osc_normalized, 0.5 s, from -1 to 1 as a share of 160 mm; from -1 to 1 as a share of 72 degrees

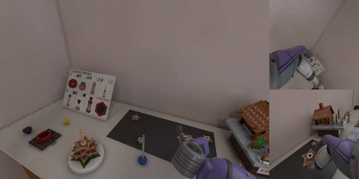R 513 -324 105, 75 -5 -66, -7 -100 0, 27, tips 16 17 124, 15 74 126, 7 45 65, -10 42 57. L 483 240 594, 52 -76 -40, -83 -57 0, 96, tips 15 12 123, 21 -106 124, 4 -106 125, -13 -107 122. Base. Camera 168 -18 548, 88 -18 -44, -20 -98 0

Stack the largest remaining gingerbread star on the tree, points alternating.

[0.298, 0.618, 0.320, 0.004, -0.029, 0.161, 0.75, 0.001, 0.031, -0.004, 0.003, -0.023, -0.007, 0.000, -0.001, -0.006, 0.000, 0.000, 0.000, 0.000, 0.000, 0.000, 0.000, 0.000, 0.000, -1.00, 0.000, 0.000, 0.000, 0.000, 0.000, 0.000, 0.000, 0.000, 0.000, 0.000, 0.000, 0.000, 0.000, 0.000, 0.000]
